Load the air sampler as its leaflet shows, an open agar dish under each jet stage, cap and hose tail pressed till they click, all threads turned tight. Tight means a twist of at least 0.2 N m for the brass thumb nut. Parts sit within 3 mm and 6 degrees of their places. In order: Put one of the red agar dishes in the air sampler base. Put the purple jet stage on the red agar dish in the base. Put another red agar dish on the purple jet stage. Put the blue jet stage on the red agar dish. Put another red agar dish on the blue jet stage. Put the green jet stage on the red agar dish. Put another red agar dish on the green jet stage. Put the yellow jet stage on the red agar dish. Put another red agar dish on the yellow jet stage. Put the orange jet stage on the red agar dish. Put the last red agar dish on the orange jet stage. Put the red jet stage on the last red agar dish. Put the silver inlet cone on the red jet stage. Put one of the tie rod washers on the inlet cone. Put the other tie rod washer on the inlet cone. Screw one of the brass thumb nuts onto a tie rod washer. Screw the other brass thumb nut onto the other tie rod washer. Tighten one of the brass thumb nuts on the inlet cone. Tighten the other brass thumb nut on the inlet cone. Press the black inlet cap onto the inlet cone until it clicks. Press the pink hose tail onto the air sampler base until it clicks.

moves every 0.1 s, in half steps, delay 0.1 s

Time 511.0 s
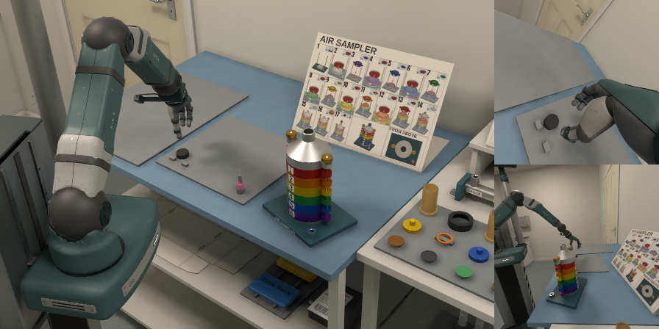C534 R434750661500600499520501598047t515516624i524578625m506578625e418639567

R494550502
R498524499
hold
hold
hold
hold
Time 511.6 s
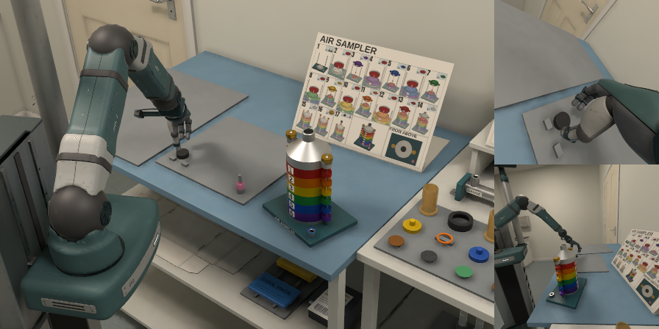C534 R433756661500600500520500598047t515516624i524578625m506578625e418643570

R500502500
R500512500
R500522500
R500530500502500499500
R500530500
R498528501
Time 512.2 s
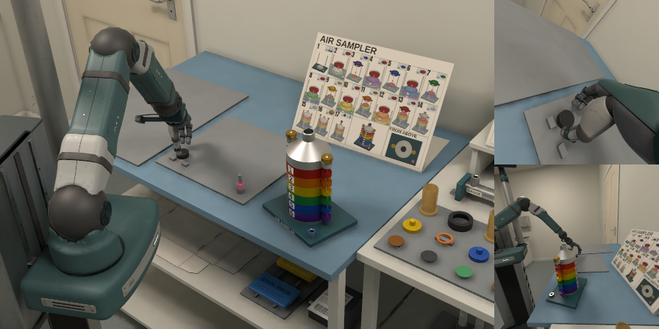C534 R433762661500600500520500598047t515516624i524578625m506578625e418646572

R498524501
R500516500
hold
hold
Rt500505500i500495500m500495500
hold
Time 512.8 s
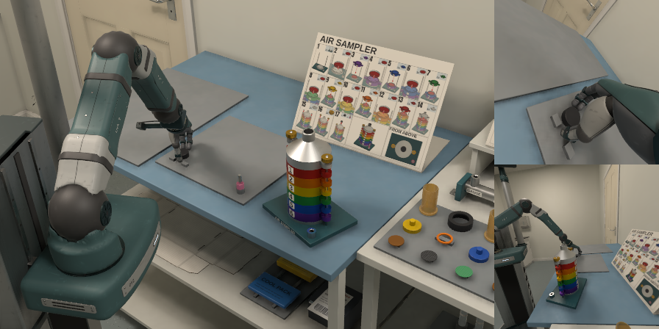C534 R433765661500600500520500598047t515516624i524578625m506578625e419648574

hold
Rt500504500i500496500m500496500
Ri500496500m500496500
Rt500503500i500496500m500496500
Rt500504500i500496500m500496500
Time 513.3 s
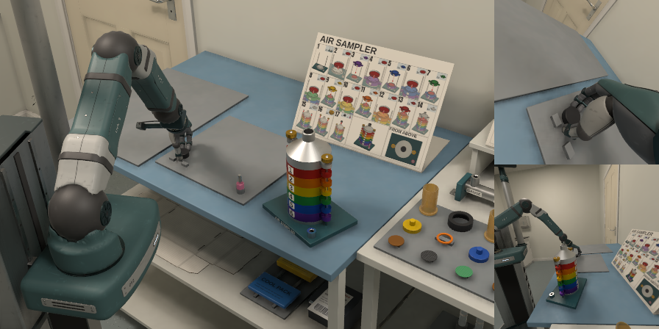C534 R433765661500600500520500598034t516522624i524571625m506571625e419648574

Rt500499500i500501500m500496500
Ri500501500m500496500
Rt500507498i500496499m500498499
Rt501521495i499490498m500494497
Rt501522495i499490498m500493497
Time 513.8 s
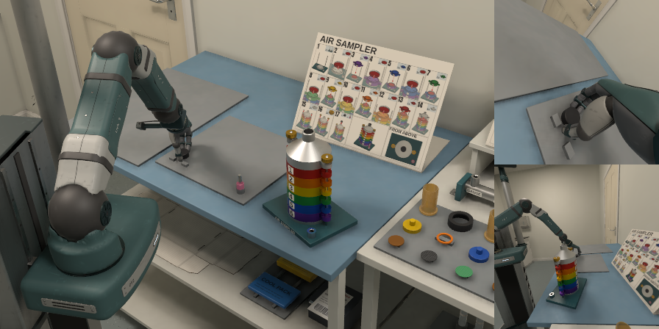C534 R433765661500600500520500598031t515522624i524569625m506568625e419648574

Rt502521495i499490498m500491497
Rt502522494i498489497m500490496
Ri498488497
Rt502523493m499489496
hold
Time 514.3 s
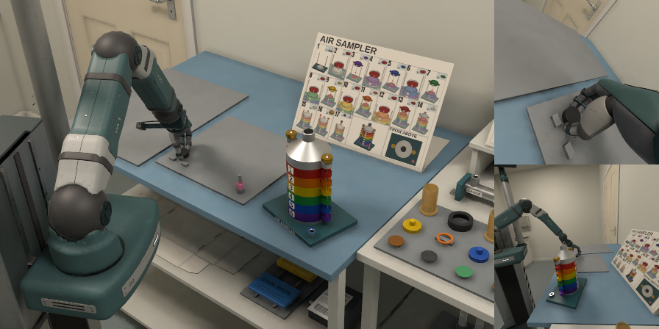C534 R433765661500600500520500598029t515524624i524569625m506568625e419648574

R500496500t503524492i498487496
R500478500t503525492m500489496
R499454498m500488496
R499426498t503526492i499486496
R503406497
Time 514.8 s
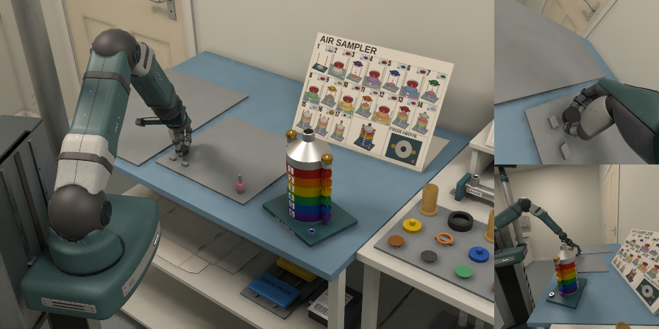C534 R433759661500600500520500598029t515525624i523569625m506568625e418643570

R515400487500504500500t503527491i498485496
R530404474500506500500t503528491m500487495
R546416459498510501500
R561432448498514501500t504530489i498484495m500486494
R570442441500516500500
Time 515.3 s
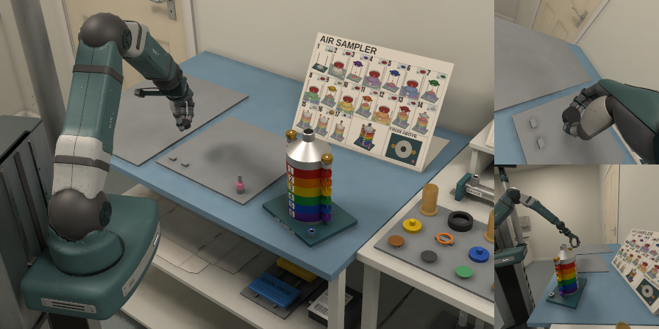C534 R440735655500600501526500597028t515525624i524568625m506568625e419629556

R575444437500516500500
R575446437498516501500
R575446437498518501500
R577448437498518501500
R577446437500518500500
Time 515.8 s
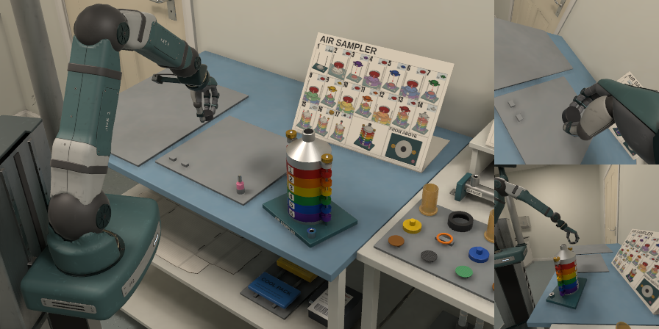C534 R458721639500600501540500592028t516525624i524568625m506568625e421620541

R577446437500518500500
R577446437500518500500
R577448437498518501500
R578452434498520501500
R580458434500520500500
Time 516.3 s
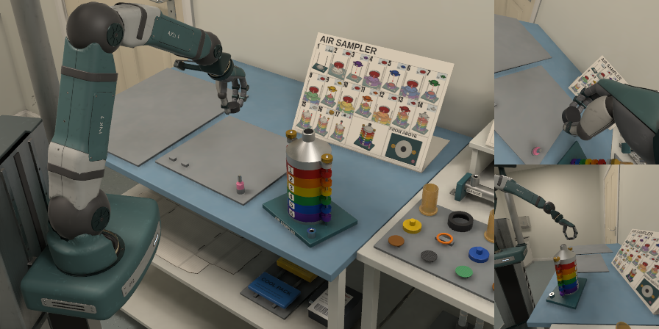C534 R477707623500600500555500583028t516525624i524568625m506568625e421616529

R583466431499520498500
R585478428499522498500
R587488428500522500500
R588496425500522500500
R588500425500522500500
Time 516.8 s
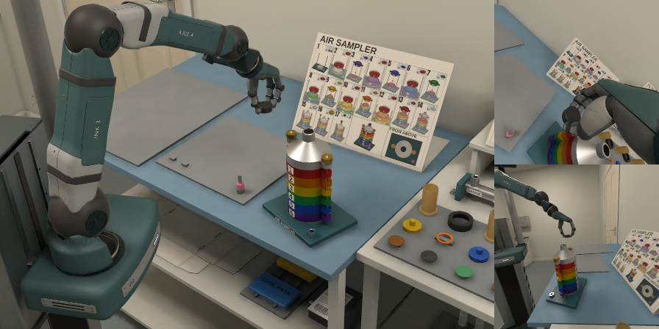C534 R498701605500600501571500571028t516525624i524568625m506568625e424615523

R585502428500522500500
R578502432500520500500
R563500445500516500500
R545500461500510500500
R523502478
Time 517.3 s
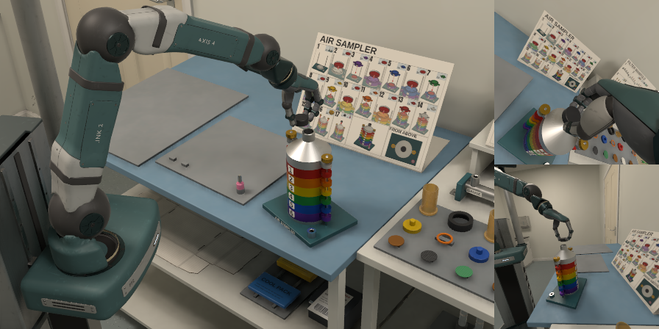C534 R517701590500600501582500557028t516525624i524568625m506568625e429616522

R509500489
R503500495499500498500
hold
R500500500
hold
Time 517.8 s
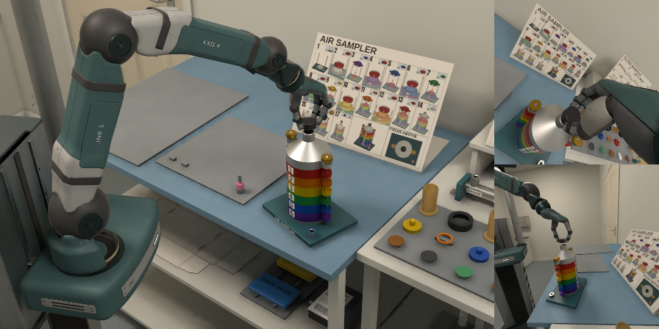C534 R519701588500600500582499557028t516525624i524568625m506568625e429616522

R498508501
R498516501498500501500
R500518500
R500516500
R500516500500500500500
R498514501
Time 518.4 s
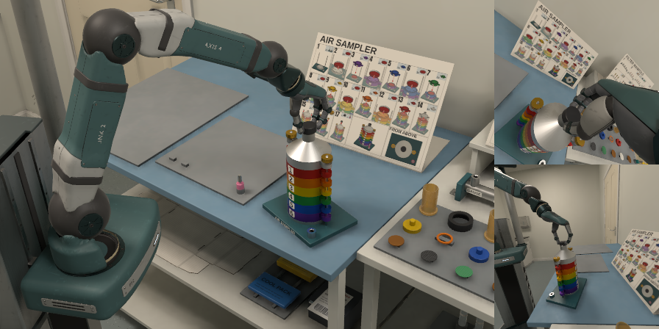C534 R519705588500600500582500557028t516525624i524568625m506568625e431617523

R500508500
hold
hold
hold
R500506500t505541482i496477492m499481492
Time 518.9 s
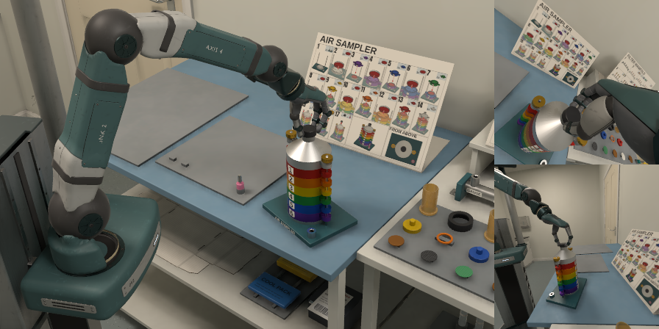C534 R519706588500600500582500557028t516525624i524568625m506568625e431617523

R500512500t506544479i496475491m499479491
R499516498t506546477i496473490m499477490
R499516498
R499522498
R499528498
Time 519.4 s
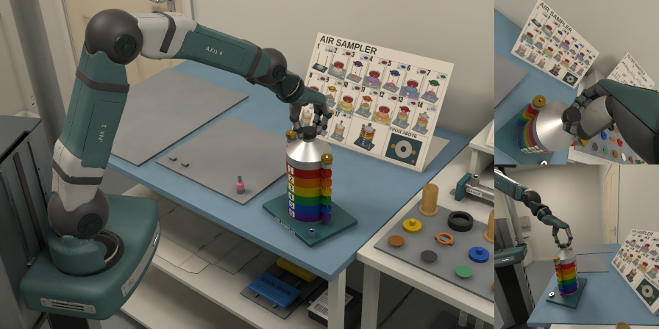C534 R519708588501600501582499557027t516525624i521568625m504567624e432617523

R499532498
R499534498
R499528498
R499520498
R500508500
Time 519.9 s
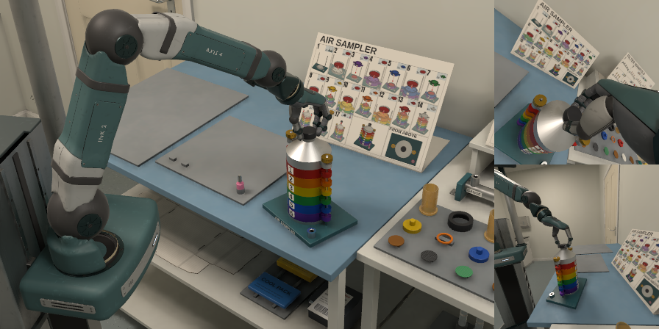C534 R518708588501600501582499557027t517525624i521568625m504566624e432617523

R499498498
R499496498
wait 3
Rt502526492i500486497m501488496
Rt501500500i500499500m500499500
Rt500498500i500502500m500502500
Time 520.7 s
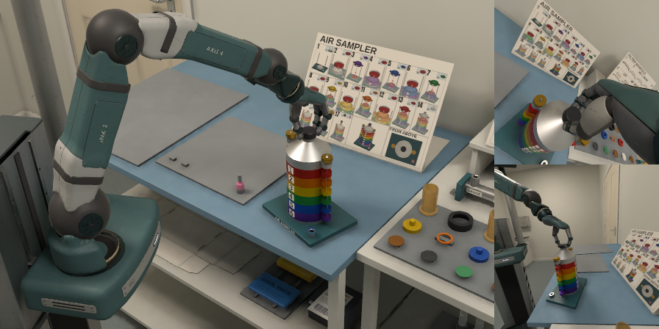C534 R518708588500600500582500557028t517525624i522569626m504567625e431617523

Rt500496500i499504500m500504500
Rt499490500i499510500m500510500
Ri501511500m501511500
Rt499495500i502505500m502507500
Rt499500500i502499500m502501500
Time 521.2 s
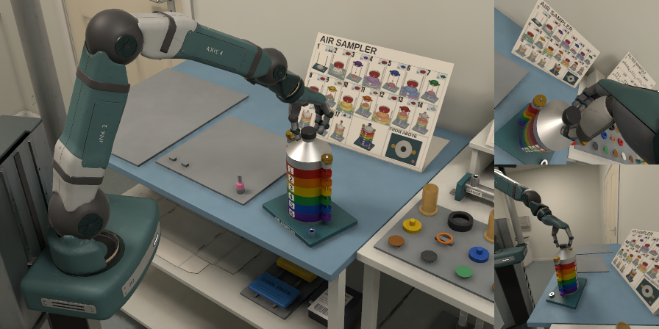C534 R518708588500600500582500557049t516515625i522580626m504578625e431617523

R500494500
R500482500m501499500
R500474500
R500474500
R500482500
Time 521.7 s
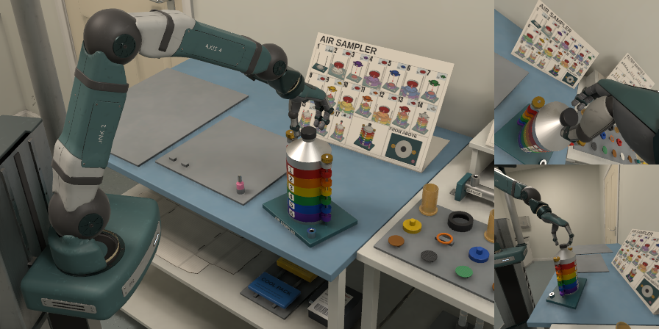C534 R518704588500600500582500557047t515516625i523578626m506578625e430616522

hold
hold
hold
Ri500501500m500499500
Rt500494501i499508501m499490497
Rt500484501i496518501m499475480
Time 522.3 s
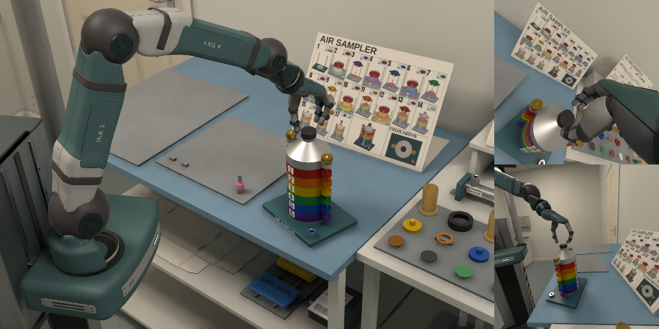C534 R518702588500600500582500557048t515515625i523580626m506575624e430616522

Rt500476499i495524498m499469461
Rt500478498i494519497m500478456
Ri498511497m500491471
Ri497504499m501499488
Rm501500496
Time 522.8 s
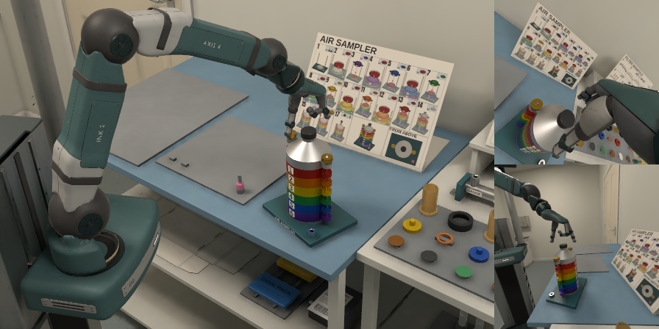C534 R518702588500600500582500557071t515489623i517606624m505544576e430616522

hold
R493496504500498500500t500516501i499489501
R478488511501496498500t500518501i500487501
R455486524503490495500t500516501i500488501
R429490541506486492500t500514500i500488500
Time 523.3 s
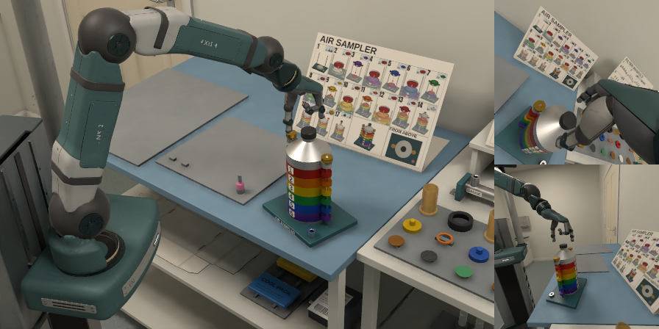C534 R514700590502600501580498560049t515504624i515592625m506544575e427615521

R413498552508482491500t500515500i500488500
R406500554508478491500t500515500i500489500
R404506555508478491500t500511500i500489500
R402514557508478493500t500509500i500488500
R410534555509480495500t500508500i500488500
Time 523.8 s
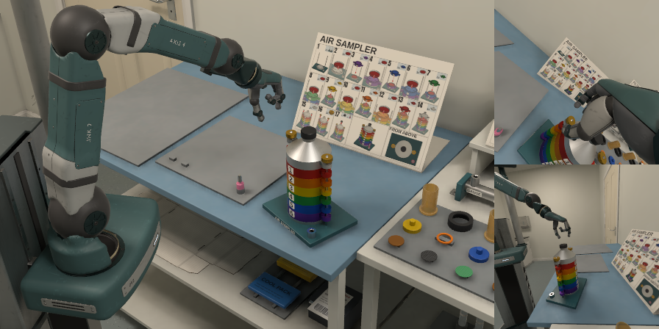C534 R491701604509599509567487573021t515523624i515574626m506544575e417612518

R426560546507482496500t500502499i500494499m500500499
R443584534503486497500t501518495i502480494m500500497
R461600522502490499500t500503499i500494499m500500499
R471606515t502519494i503481494m500500498
R477608513501496502500t500494503i499507503m500500502
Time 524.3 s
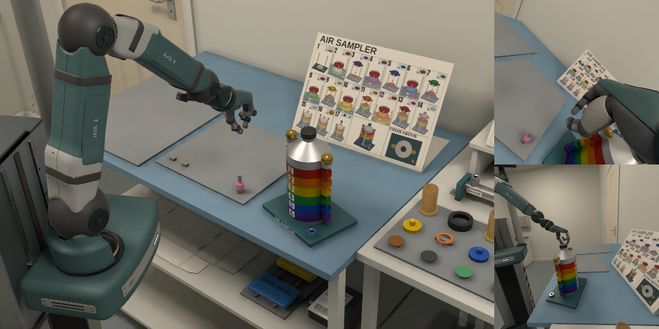C534 R478723612510599513558483580000t516536622i517557623m506544573e421615528

R481604512500496500500t501508498i501493498m500499500
R484602509500496500500t499490503i498511503m500500502
R489586505
R494564502
R498538499i499504501
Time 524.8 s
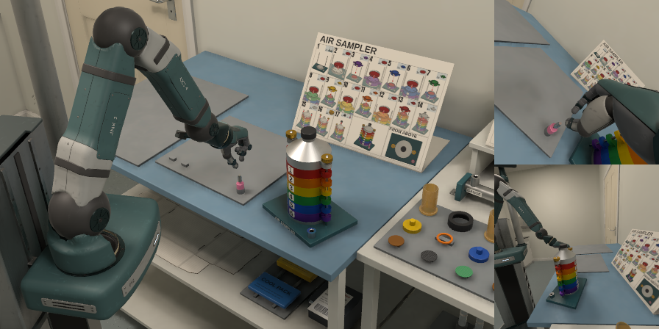C534 R475747614509599513556484581008t515531624i516563625m506544574e431624543

R498516499t500498501
hold
R500500500
hold
R502506501
R501518502501498498500
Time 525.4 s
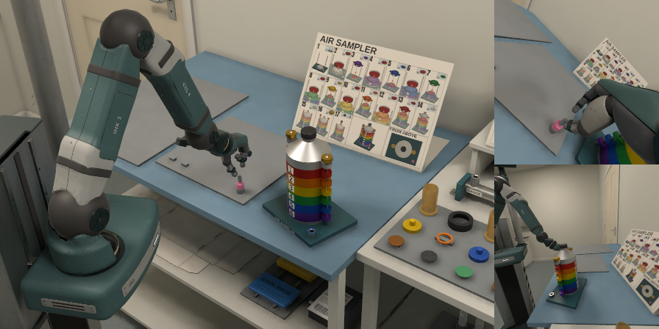C534 R475749614509599514556484581011t515529625i515565625m506544575e432626545

R501528502
R500532500
R502530499
R502526499
R500518500
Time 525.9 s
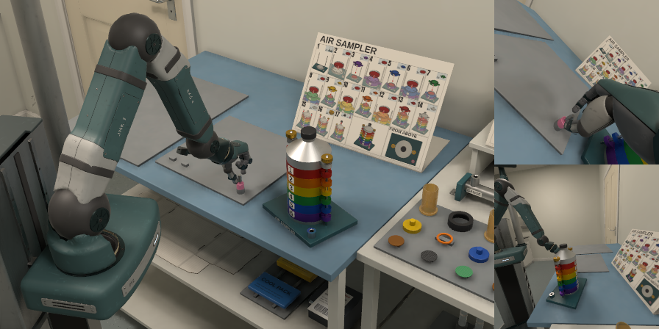C534 R475756614510598514555483581011t515529625i515565625m506544575e436630550

hold
hold
hold
Rt500507499i501496500
hold
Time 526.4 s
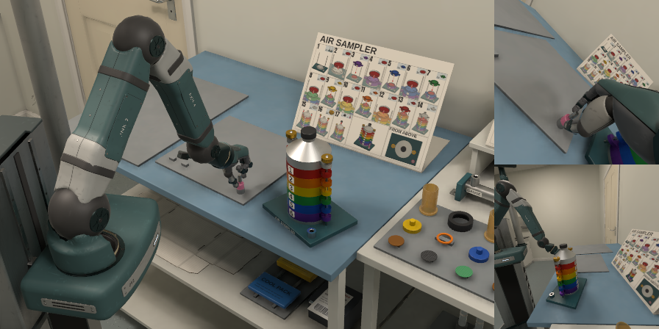C534 R475758614510598514555483581009t515530625i515564625m506544575e436631550

Rt500506500i500496500
Rt500504500i500496500
Rt500503500i500496500
Rt500504500i501496500
Rt499500500i500499500
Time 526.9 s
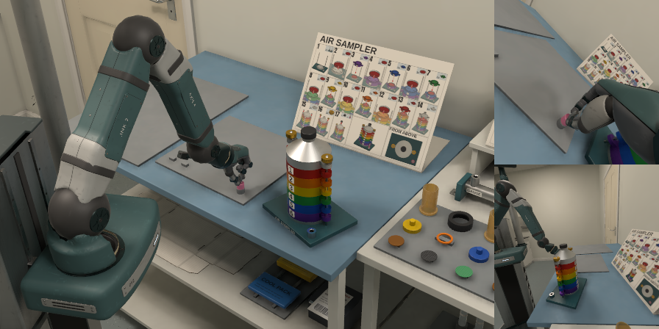C534 R475758614510598514555483581000t515536624i516559626m506544575e436631550

Rt500507497i501492497m500500498
Rt501515494i502485494m500500497
Rt503520492i504481492m500500497
Rm500500497
Ri502482492m500500497
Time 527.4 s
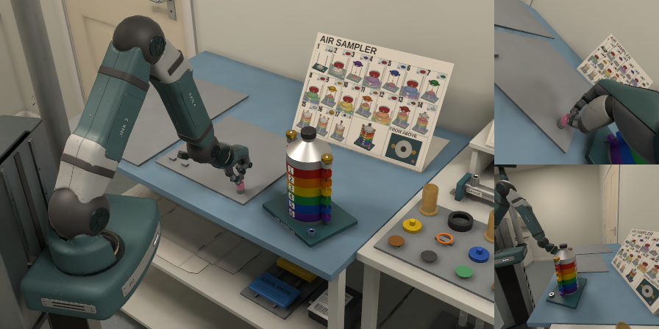C534 R475758614510598514555483581000t514539623i521556625m506544571e436631550

Rm500500497
Rt506518493m500500497
hold
R502488499m500500497
R500468500
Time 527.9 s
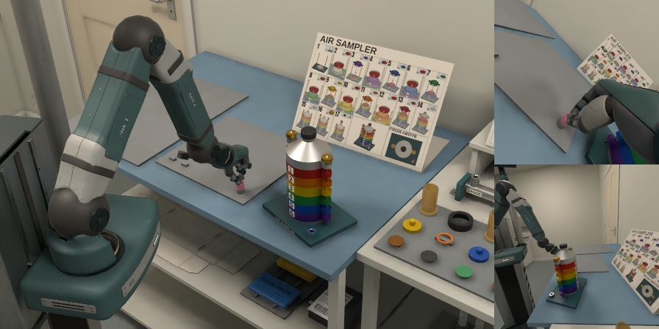C534 R475757614510598514555483581000t515538624i516556625m507544567e436631550

R500442500
R500416500i503483493m500500497
R501400498
R505394494500502500500
R507394489
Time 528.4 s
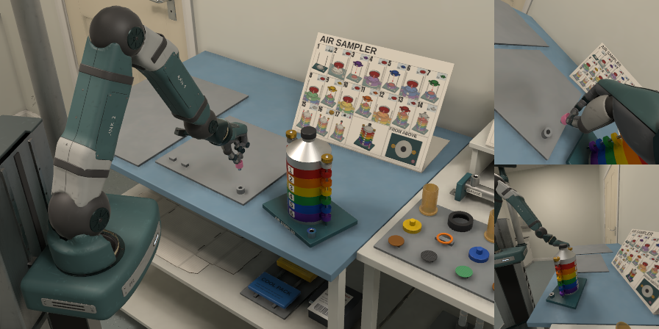C534 R475736614510598514556482581000t516538624i516556625m507544563e426620536

R510392486500504500500
R514394483500504500500
R516394483500506500500
R520398477498506501500
R528402468498510501500
